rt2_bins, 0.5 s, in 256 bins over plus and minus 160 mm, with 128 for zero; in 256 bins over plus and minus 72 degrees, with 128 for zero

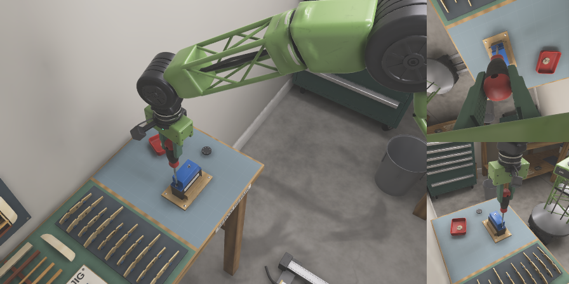R 924 29 1087, 2 1 -100, 95 -31 1, 31. Base. Camera 599 541 1886, 24 -57 -79, -93 -37 -1

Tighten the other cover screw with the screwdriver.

0 127 129 128 128 128 50 252 128 128 128
